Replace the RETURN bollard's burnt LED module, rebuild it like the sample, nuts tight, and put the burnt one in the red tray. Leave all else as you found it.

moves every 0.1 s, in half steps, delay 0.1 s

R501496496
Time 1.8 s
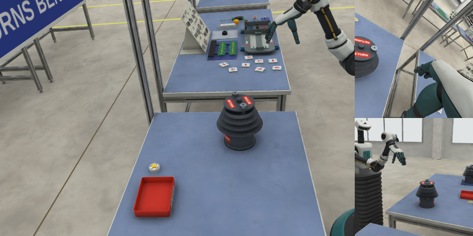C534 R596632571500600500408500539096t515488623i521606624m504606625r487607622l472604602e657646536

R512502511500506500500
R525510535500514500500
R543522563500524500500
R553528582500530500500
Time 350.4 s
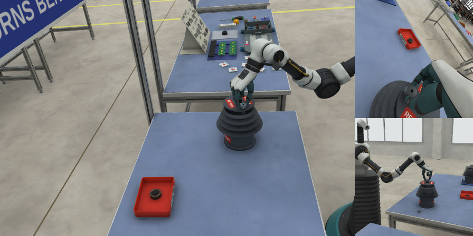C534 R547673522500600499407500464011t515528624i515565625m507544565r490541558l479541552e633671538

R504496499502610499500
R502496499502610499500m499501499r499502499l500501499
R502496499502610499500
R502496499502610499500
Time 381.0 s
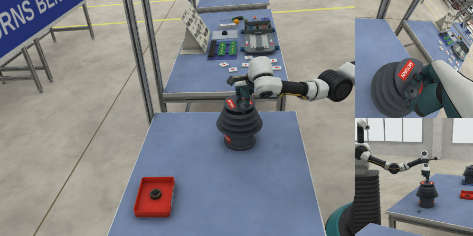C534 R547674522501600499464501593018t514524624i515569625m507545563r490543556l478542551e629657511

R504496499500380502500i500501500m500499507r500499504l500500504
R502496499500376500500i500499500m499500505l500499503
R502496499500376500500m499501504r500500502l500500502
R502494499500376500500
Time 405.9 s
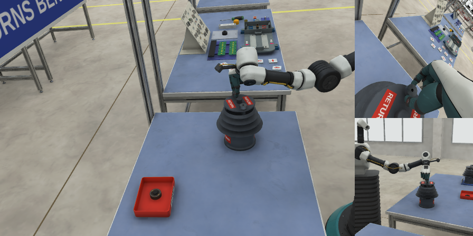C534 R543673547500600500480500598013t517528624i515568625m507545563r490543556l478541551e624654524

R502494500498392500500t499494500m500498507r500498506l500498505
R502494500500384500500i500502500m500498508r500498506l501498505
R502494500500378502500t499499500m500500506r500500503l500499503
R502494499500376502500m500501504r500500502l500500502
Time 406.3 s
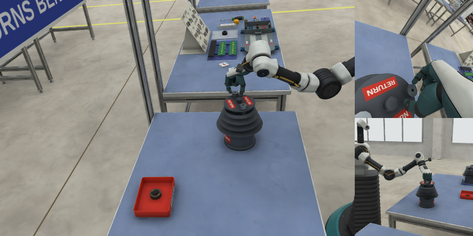C534 R543674547501600500422501562022t516521624i515573625m507543570r490540561l478539555e631667535

R502494499498376500500r500500502l500500502
R502494499498378500500m500500502
R502494499498378500500r500500502l501500502
R502494499498380501500r500500502
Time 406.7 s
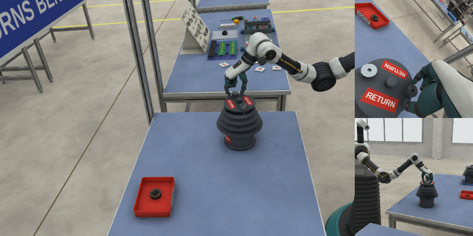C534 R543673547501600501401501484023t515521624i515573625m507544574r490540564l478539558e633668554

R502492499498388501500
R502494500498398500500l500500501
R502494499498430500500
R503494497498466500500
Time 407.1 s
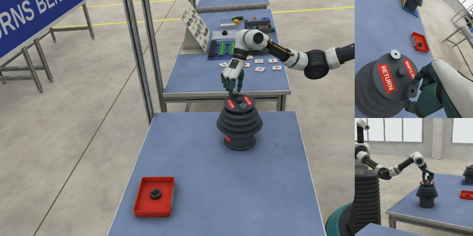C534 R543673547500600501440501420022t515521624i515573625m507543574r490540566l479539559e628656559

hold
hold
R504496501
Rt500505500i500496500
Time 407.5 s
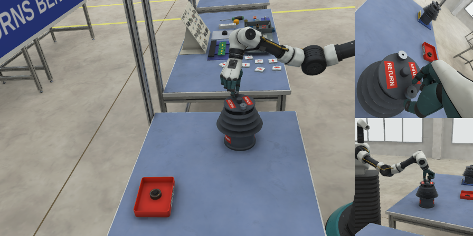C534 R543673547500600500453500412022t515521624i515573625m507543574r490540566l479539560e625651558

hold
hold
Rt500504500i500496500
Rt500504500
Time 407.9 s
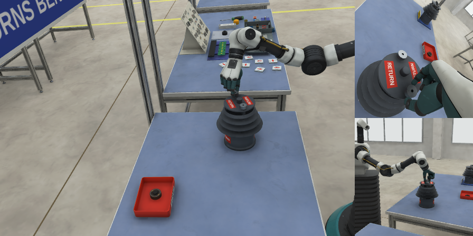C534 R543673547500600500452500412016t515525624i515570625m507543574r490540566l479539560e625651558

Ri500496500
Rt500499500i500496500
Ri500499500
Rt500505499i500497499m500500499l500500499
Rt501512497i501491497m500500497r500500497l500500498
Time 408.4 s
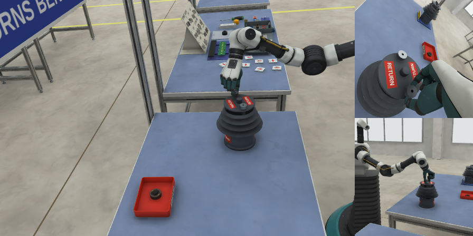C534 R543673547500600500452500412012t515527624i515566625m507543574r490540566l479539559e625651558

Rt501516496i502487496l501500497
Rt501514496m500500497r500500497
R504496499500514500500m500500497r500500497l501501497
R504496499500548500500m500500497
R504496499502580500500m500500497r500500497l500500498
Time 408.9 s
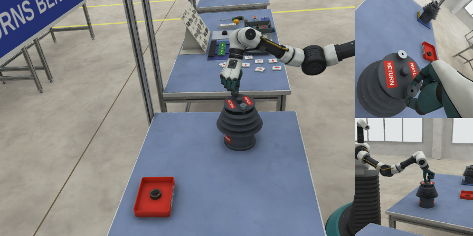C534 R543673547501600500447500415010t515529624i516565625m507544570r490540561l479539556e627655559

R504496499501600502500m500500497r500500497l500500498
R503496497500604502500
R503496497500606500500m500500497r500501497l500501498
R502496499500610500500
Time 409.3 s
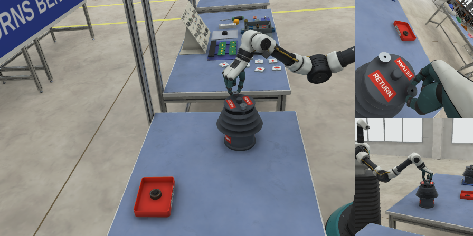C534 R543673547500600500410500457010t514530624i516565625m507544567r491540559l479540554e633664559

R502496499500610500500t503512497m500500497l500501498
R502496499500610500500m500501498r499501499
R502496499500608498500
R504496499502610499500
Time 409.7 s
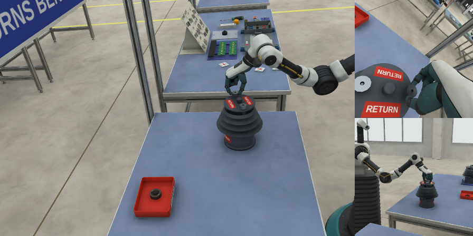C534 R543673547500600499404500528010t515529624i516565625m507544564r490541557l478541551e633670544

R505496497502608499500t503513497r500502499l500501500
R505496497502608499500
R504496499500602498500
R504494499500594498500
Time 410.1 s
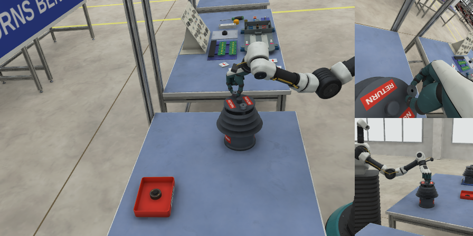C534 R543673547500600499447500585010t515530624i516565625m507545563r490543556l478542551e628662529

R504494499502566500500
R504494499502530500500
hold
hold
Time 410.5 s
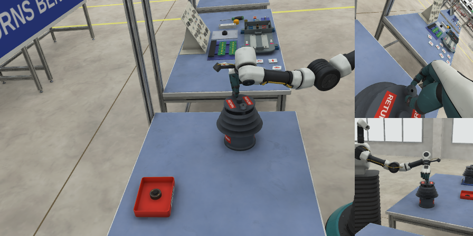C534 R543673547500600500491500600010t515529624i516565625m507545563r490543556l478542551e622650523

R504496499500494500500t502511497i501490497
R504496499500484500500t500505499i500496499
R504496499500456500500t500499500i500501500
R502496499500428500500t499497500i500503500
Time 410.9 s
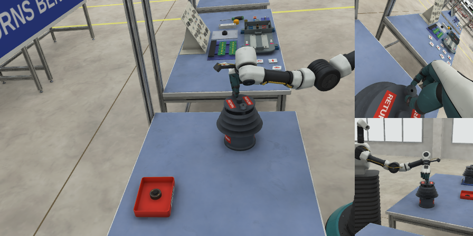C534 R543673547500600500487500599011t516529624i516566625m507545563r490543556l478542551e623651524

R504496499500404500500t499495500i500504500
R502496500500390500500t499492500i500506500m500499504r500498504l501498502
R502496500500382500500i500505500m500500506r500499503l501498503
R502496500500378502500t500497500i500502500m500500506r500498507l501498506
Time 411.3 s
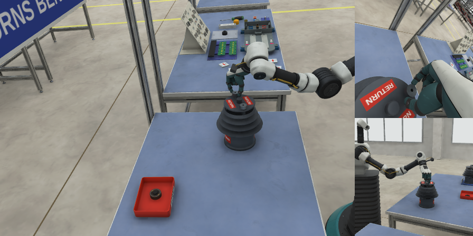C534 R543673547501600500434500575018t515524624i516571625m507544564r490543556l478541552e629665531

R502496499498376501500m499500506r500500504
R502496499498376500500m499499505r500500504l500499503
R502496499500378500500r500500502l500500502
R502496499498376500500m500500502r500500502l500500502
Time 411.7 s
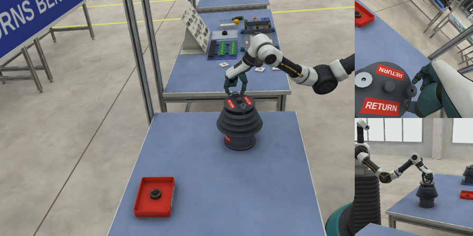C534 R543673547501600500400501503022t515521624i516573625m506544572r490542563l479539557e633669550

R502496499498380500500
R502492499496390499500i499500500r500499501
R502494499498402500500r500499501
R502494499498434501500
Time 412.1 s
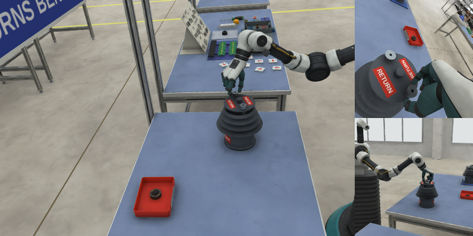C534 R543673547501600501429501430022t515521624i516573625m506544574r490541565l479539559e630659560

Rr500499501
hold
R504496501500500500500
hold
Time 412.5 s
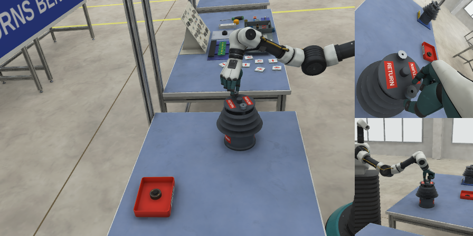C534 R543673547500600500452500412022t515521624i515573625m506544574r490540566l479539559e626652558

hold
hold
Rt500505500i500496500
hold
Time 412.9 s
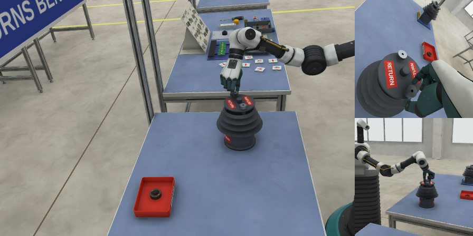C534 R543673547500600500452500412022t515521624i515573625m506544574r490540566l479539559e625651558

Rt500505500
Rt500504500i500496500
Rt500504500
Rt500504500i500496500
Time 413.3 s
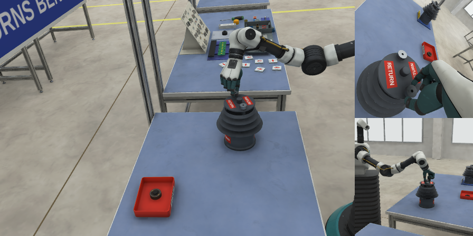C534 R543673547500600500452500412014t516527625i515569625m506544574r490540566l479539559e625651558

Rt500499500i500496500
Ri500496500
Rt499504499i500498500
Rt500511498i501493498m500500498r500501498l500500499
R504496499t501516496i502488496m500500497r500500497l501500497
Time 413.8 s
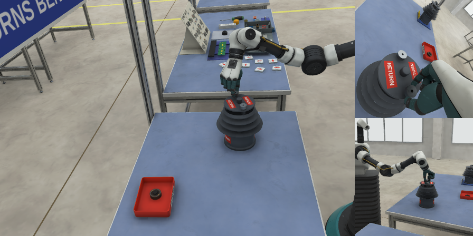C534 R543673547500600500452500412013t515526625i515566626m506544574r490540566l479539559e625651558

Rt501515496i502487496m500500497
R505496497500516500500t501515496i502486496m500500497r500500497
R505496497500552500500m500500497r500500497l501501498
R504496499502582500500m500500497l501500498
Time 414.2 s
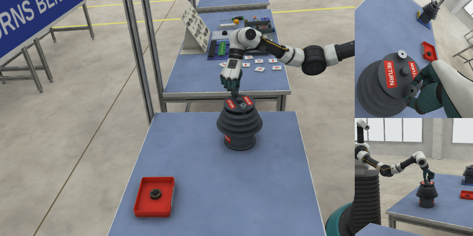C534 R543673547500600500449500414010t515529624i516565625m506544570r490540563l479539556e626652558

R504496499502600500500m500500497r500500497l500500498
R502496499500606500500t503515496i501487496m500500497l500500498
R503496497500608500500
R502496499500608500500t504514496m500500497r500501498l500501498
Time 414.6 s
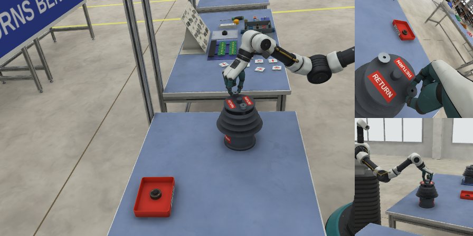C534 R543673547500600500409501459010t514529624i516565625m506544567r491540559l479539554e633665559

R502496499502608500500
R502496499502608500500
R502496499502608500500t503515496m500501499r499501498l500501499
R502496499500608498500
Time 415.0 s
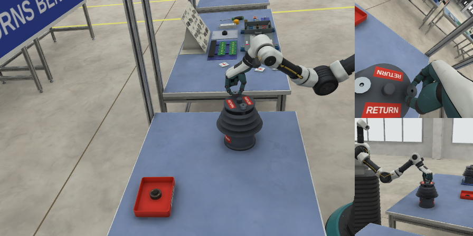C534 R543673547500600500405500530010t515529624i515565625m506544564r491541558l479540552e633669543

R502496499500608498500
R502496499502606499500r500502499l500501499
R502496499502600499500
R502496499502592500500
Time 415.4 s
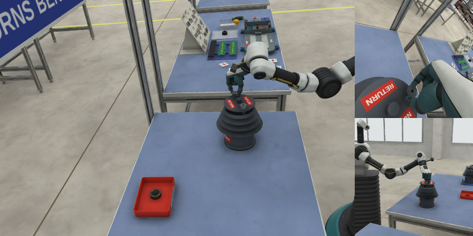C534 R543673547500600499449501586011t515529624i515565625m506545563r490542556l478541551e627662529

R504494499502564500500
hold
R504496499500508500500
hold
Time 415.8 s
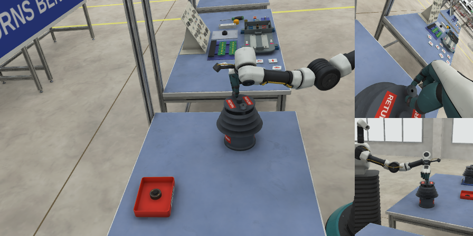C534 R543673547500600501491500600011t515529624i515565625m506545563r490543556l478542550e622650523

hold
hold
R502494499500492500500t501509498i501492498
R502494499500482500500t500502500i500499500
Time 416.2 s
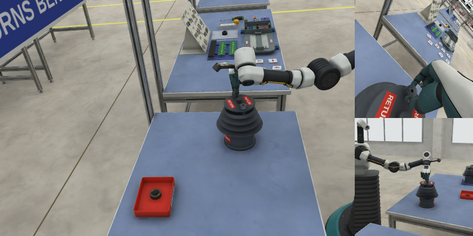C534 R543673547500600500491500600011t515529624i515565625m506545563r490543556l478542550e622650523

R502496499500456500500t500498500i500502500
R504496499500428500500t500496500i500503500
R504498499500404500500t500492500i500506500m500500502r500499501l500499501
R504496501500390500500t499492500i500507500m500499506r500499502l501497503
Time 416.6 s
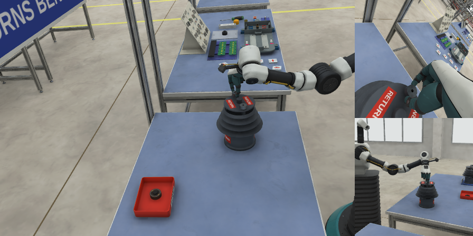C534 R543673547500600500458500591016t515526625i515569625m506545563r490543556l478542550e627661528

R502496500500380500500t500496500i501504500m500500506r500498506l500499504
R502496500500376500500i500501500m500500506r500499504l501499506
R502496499498378500500i500499500m500500505r500497504l500499505
R502496499498376500500m500499504r500498504l500500503
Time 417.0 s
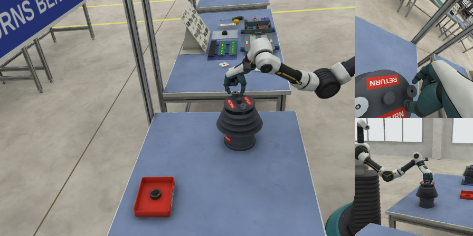C534 R543673547501600501410500543024t515520625i515574625m506544569r490541560l478540555e632669540

R502496499498376501500m500499503l500500502
R502496499498376501500m500500502
R504494499498382500500r500501501
R502494499498390500500r500501501l501500501
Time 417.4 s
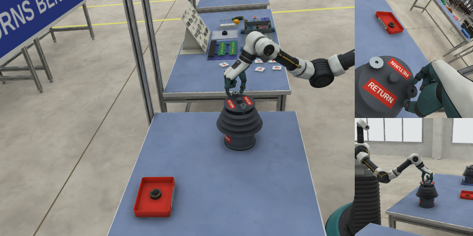C534 R543674547500600501408501461023t515521625i515573625m506543574r490539564l478540558e633665558

R502494500498400500500r500501501
R502496499498434500500r500501501l500499501
hold
R505496497500494500500
